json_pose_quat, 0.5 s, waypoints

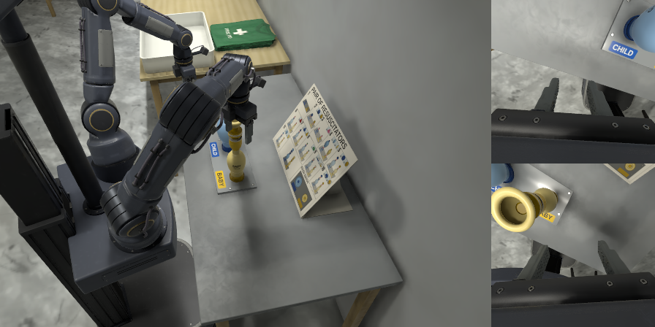R 423 -50 1040, 0 0 -100, 34 -94 0, 73. L 402 379 942, 0 0 -100, 0 -100 0, 42. Base. Camera 94 -796 1749, 30 63 -72, 90 -44 -1
{"right": {"position": [0.423, -0.050, 1.040], "rotation": [0.002, 0.985, 0.173, -0.001], "gripper": 0.073}, "left": {"position": [0.402, 0.379, 0.942], "rotation": [0.001, 1.000, 0.000, 0.002], "gripper": 0.042}, "base": [0.000, 0.000, 0.000]}

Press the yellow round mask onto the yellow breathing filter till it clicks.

{"right": {"position": [0.402, -0.116, 0.980], "rotation": [0.000, 0.985, 0.172, -0.002]}, "left": {"position": [0.402, 0.379, 0.941], "rotation": [0.000, 1.000, 0.000, 0.003]}, "base": [0.001, 0.001, -0.001]}
